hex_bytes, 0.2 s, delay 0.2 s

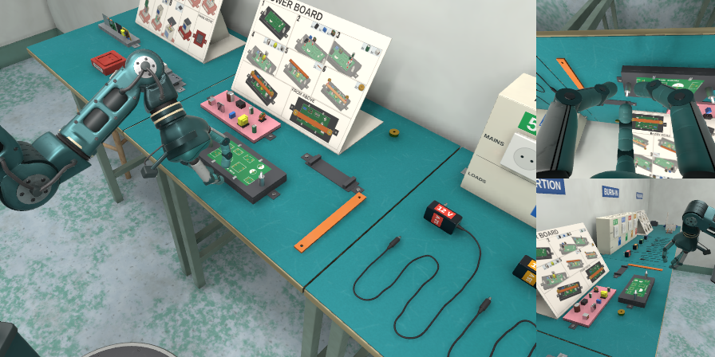R -116 624 647, 41 90 16, -19 -9 98, 26, tips 0 -21 153, 18 11 152, -18 11 152. Base. Camera 754, -1 71 71, 100 2 0

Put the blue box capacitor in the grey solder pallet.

800800800800800800D27800800800800800800800800800800800840
